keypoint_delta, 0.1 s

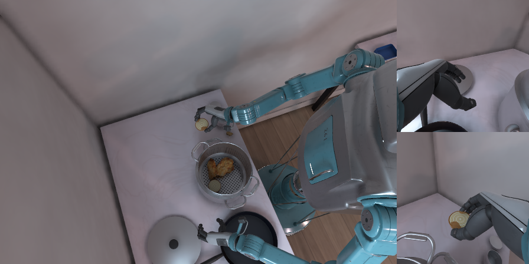R 13 1167 493, -49 82 -29, -61 -9 79, 47, tips 15 15 124, 21 77 125, 4 77 125. L 44 1250 85, -22 78 58, 93 0 35, 59, tips 15 -10 124, 21 -84 125, 4 -84 125. Base. Camera 1380, 0 93 36, 100 0 0

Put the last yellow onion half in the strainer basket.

R505478457501498503513502474t501508499i500494499m501497500 L500500500496500498504500502t500500500i500500500m500501500 B500500500
